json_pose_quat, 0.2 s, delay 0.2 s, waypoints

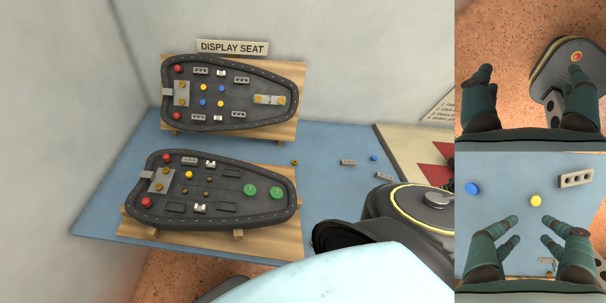R 29 -653 874, 1 0 -100, -84 55 0, 35, tips 19 -26 131, 19 26 131, -19 26 131, -19 -26 131. L 63 318 485, 0 0 -100, 48 -88 0, 112, tips 19 66 131, 19 -66 131, -19 -66 131, -19 66 131. Base. Head -29 50. Camera 116 -38 1452, 57 -31 -77, -48 -88 0
{"right": {"position": [0.029, -0.653, 0.874], "rotation": [0.004, -0.476, 0.879, 0.000], "gripper": 0.035, "thumb": [0.019, -0.026, 0.131], "index": [0.019, 0.026, 0.131], "middle": [-0.019, 0.026, 0.131], "ring": [-0.019, -0.026, 0.131]}, "left": {"position": [0.063, 0.318, 0.485], "rotation": [0.000, -0.969, -0.247, 0.000], "gripper": 0.112, "thumb": [0.019, 0.066, 0.131], "index": [0.019, -0.066, 0.131], "middle": [-0.019, -0.066, 0.131], "ring": [-0.019, 0.066, 0.131]}, "base": [0.000, 0.000, 0.000], "head": [-0.501, 0.872]}

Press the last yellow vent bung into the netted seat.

{"right": {"position": [0.009, -0.660, 0.844], "rotation": [0.001, -0.456, 0.890, -0.001], "gripper": 0.036, "index": [0.019, 0.025, 0.131], "middle": [-0.019, 0.025, 0.131]}, "left": {"position": [0.064, 0.318, 0.485], "rotation": [0.000, -0.971, -0.240, 0.000]}, "head": [-0.497, 0.872]}
